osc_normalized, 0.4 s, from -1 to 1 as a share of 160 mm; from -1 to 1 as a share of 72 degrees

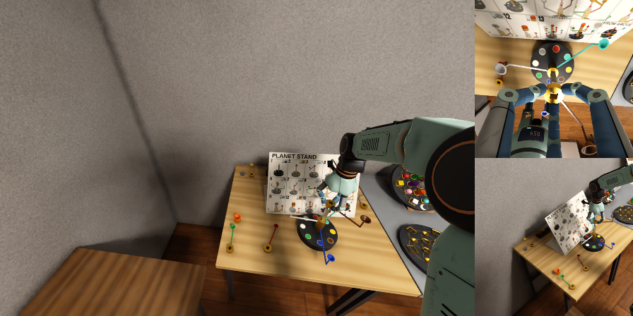R 502 -73 213, 1 -3 -100, -39 -92 3, 27, tips 0 -22 146, 19 11 146, -18 10 146. Base. Camera 58 221 733, 79 10 -61, 12 -99 0

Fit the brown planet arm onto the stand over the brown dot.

[0.000, -0.001, -0.061, 0.000, 0.000, 0.000, 0.83, 0.000, 0.000, 0.000, 0.000, 0.000, 0.000, 0.000, 0.000, 0.000, 0.000, 0.000, 0.000]
